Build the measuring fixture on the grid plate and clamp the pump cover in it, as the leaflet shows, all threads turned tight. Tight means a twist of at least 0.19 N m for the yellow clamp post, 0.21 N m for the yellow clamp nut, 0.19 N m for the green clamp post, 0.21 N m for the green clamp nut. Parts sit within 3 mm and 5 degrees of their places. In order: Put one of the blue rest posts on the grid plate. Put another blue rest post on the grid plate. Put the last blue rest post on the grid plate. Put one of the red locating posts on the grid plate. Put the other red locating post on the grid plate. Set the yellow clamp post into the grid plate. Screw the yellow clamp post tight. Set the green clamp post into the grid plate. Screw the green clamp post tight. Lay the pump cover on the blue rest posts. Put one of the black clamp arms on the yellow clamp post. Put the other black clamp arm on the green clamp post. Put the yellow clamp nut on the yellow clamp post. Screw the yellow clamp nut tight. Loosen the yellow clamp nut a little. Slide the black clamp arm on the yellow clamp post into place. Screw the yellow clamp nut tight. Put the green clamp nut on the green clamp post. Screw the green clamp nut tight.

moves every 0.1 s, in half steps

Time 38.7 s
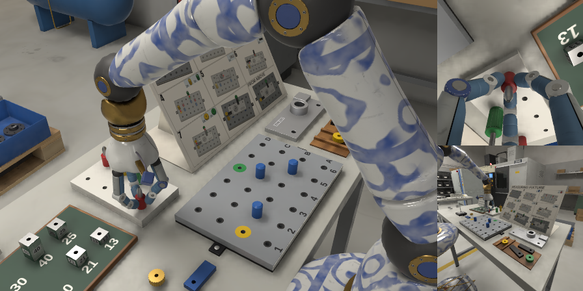C537 R463632393500600500400500507015t500484646i512507646m486508646e523529356

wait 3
R501490498
R502478501
R509460503500498500500
R520450509500494500500
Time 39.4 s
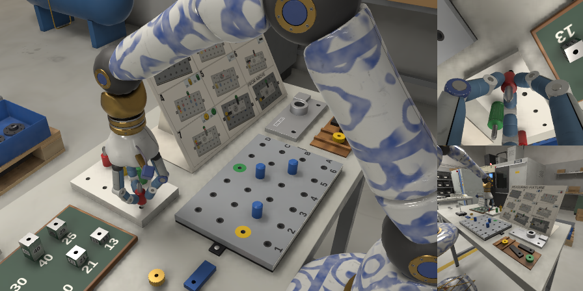C537 R464627393500600500400500506015t500484646i512507646m486508646e525528355

R549450524500486500500
R577458539500474500500
R595472548500464500500
R601484550500458500500t500510495i488492493m512492493
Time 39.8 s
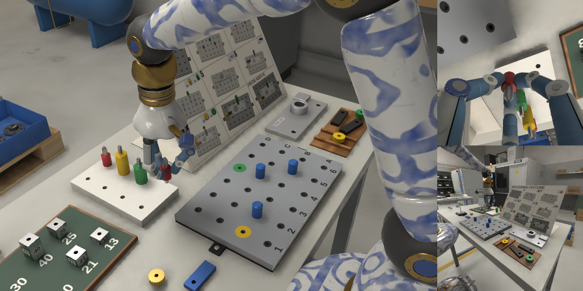C537 R476619399499600500400499493015t500484646i512507646m486508646e536522355

R602492553499454497500t500512494i486491492m514491492
R604496553499452497500t500513494i485490491m515491491
R605500551500450500500
R605502551500450500500i485491491
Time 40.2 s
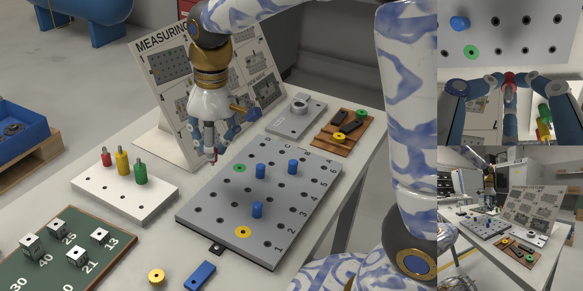C537 R501618411499600500411499455014t500484646i512507646m487508646e547519356

R603504551501454498500
R600510552501456498500
R595520548501462498500
R581532541501470498500
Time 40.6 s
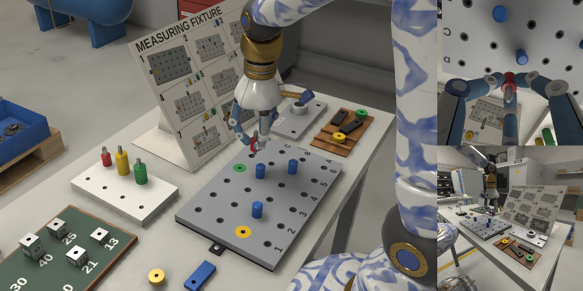C537 R522620421500600499429499430014t500484646i512507646m487508646e552518358

R552538526501482498500
R524538511501490498500
R506524502
Rt500509496i490493494m510493494
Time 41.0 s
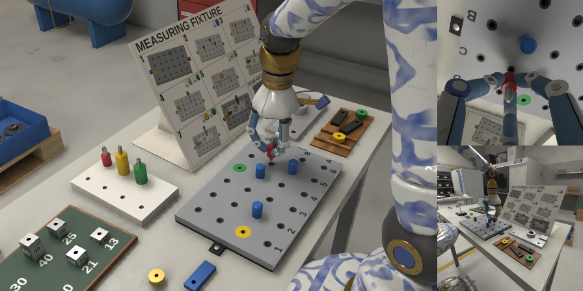C537 R529628425500600500436500423014t500484646i512507646m487508646e552520363

hold
hold
R501500498
R501502496
R501506496
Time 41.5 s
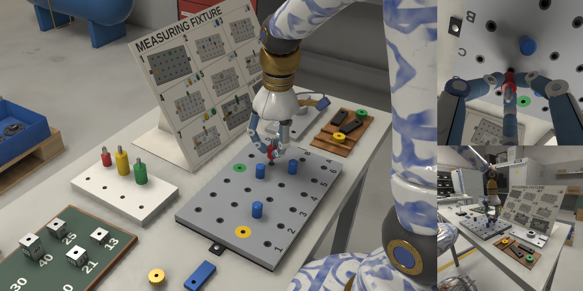C537 R529628424501600500436500423015t500484646i512507646m486508646e552520362

R501508498
R501510498
R500508500
R500508500
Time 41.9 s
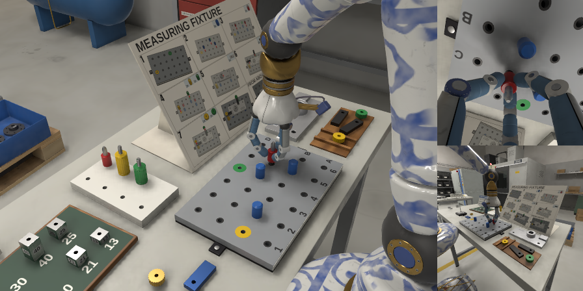C537 R529630424501600500436500423015t500484646i512507646m486508646e551520363

R500510500
R500510500
R500510500
R502508501
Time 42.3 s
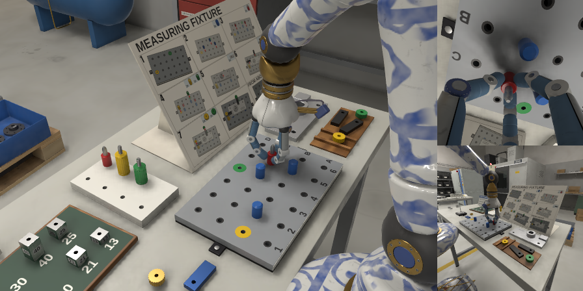C537 R529632424500600500436500423015t500484646i512507646m486508646e551520364

hold
R500500500i489493494m511492494
Rt500510495m512492493
hold
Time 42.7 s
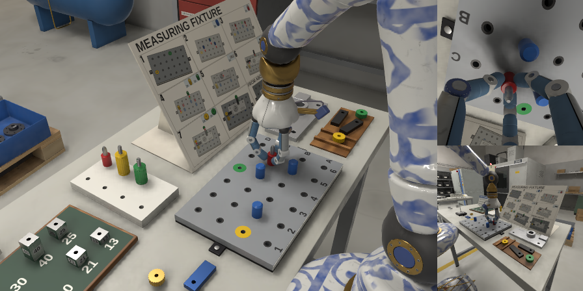C537 R529632424501600500436500423015t500484646i512507646m486508646e551520364

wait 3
Rt500507497i492495496m508494496
Rt500502499i498498499m502498499
Rt500499500i501500500m499500500
Rt500499500i501501500m499501500
Rt500498500i502501500m499501500
Rt500498500i502501500m498501500
Rt500495500i506503500m495502500
Ri505503500m496502500
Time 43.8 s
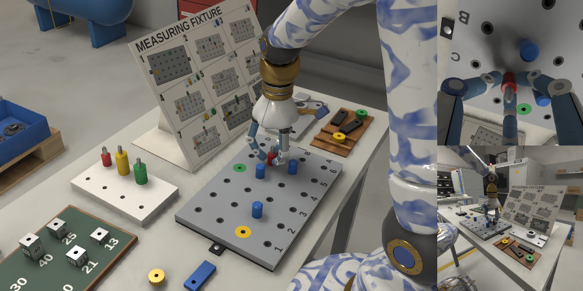C537 R529632424501600500436500423023t500480646i516509646m483510646e550520364

Ri504503500m497502500
R500498500i502502500
hold
hold
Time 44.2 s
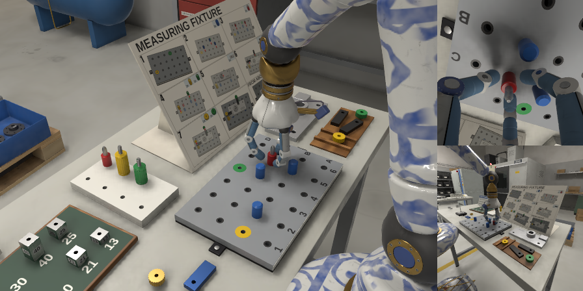C537 R529632424500600500436500423030t500477646i520512646m480511647e551520364

R500492500
R500474500
R499450497
R491420495499504502500
